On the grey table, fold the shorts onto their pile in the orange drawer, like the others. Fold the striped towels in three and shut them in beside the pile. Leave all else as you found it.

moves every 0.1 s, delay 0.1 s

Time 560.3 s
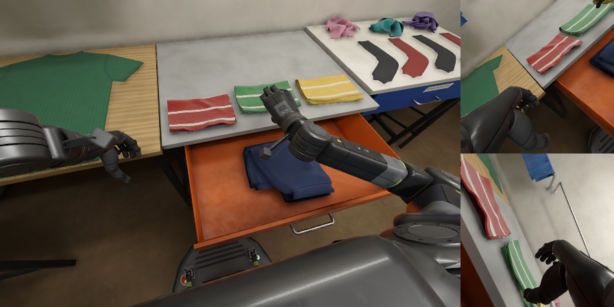C559 R535601357514572568446448566065t515507625i521587625m504587625r488588622l473587610e615591282 L439599301513598486505485401061t515491624i521415625m504415625r488415621l472413609e368537240 E486552

R449483500485493499500
R449483500485492499500
R449484500485491499500
R450486501486490499500
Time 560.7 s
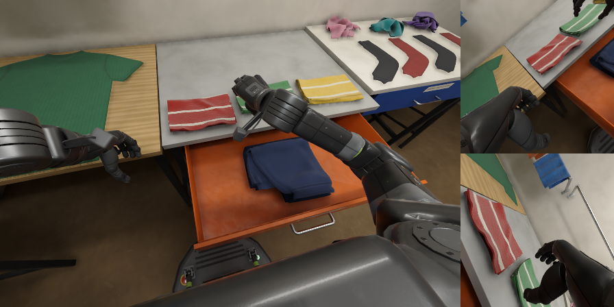C559 R513595357510585552439464570065t515507625i521587625m504587625r488588622l473587610e594594301 L440599301513598486505485401061t515491624i521415625m504415625r488415621l472413609e369537239 E486552

R451488501486489498500
R452490502486487498500
R457494503488486498500
R461498505489485498500
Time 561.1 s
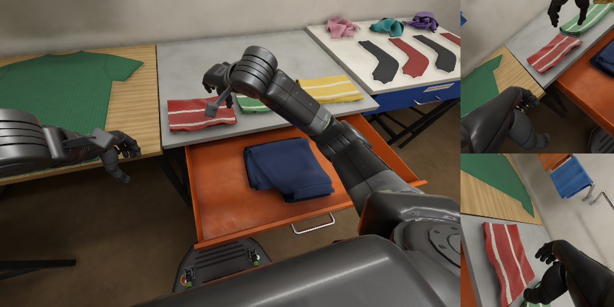C559 R492591357506594534427481565065t515507625i521587625m504587625r488588622l473587610e574590314 L440599301513598486505485401061t515491624i521415625m504415625r488415621l472413609e369537239 E486552

R466502505490484498500
R468504505491483498500
R471506505492483498500
R473508505492483498500
